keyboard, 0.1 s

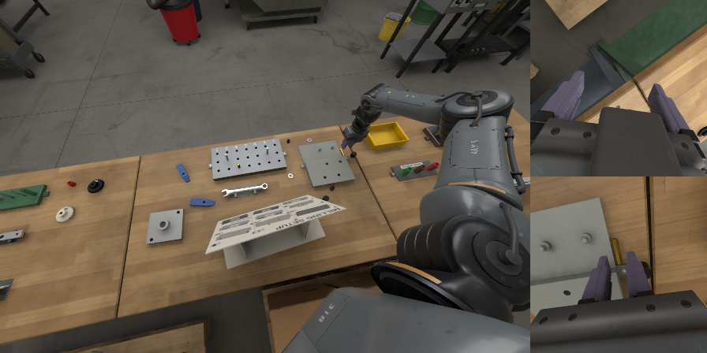R 408 715 540, 0 100 0, 98 0 19, 25. L -458 657 -261, -34 94 6, -81 -32 50, 94. Base. Head -41 63. Camera 777, 0 89 45, 100 0 0

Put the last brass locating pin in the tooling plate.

R> f6 w1
